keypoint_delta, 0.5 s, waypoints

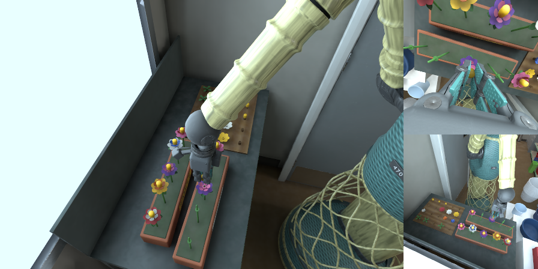R -6 674 383, -1 100 1, 27 -1 96, 12. Base. Camera 912, -1 78 63, 100 2 0

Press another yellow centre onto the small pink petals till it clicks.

R499510499503499511497499488
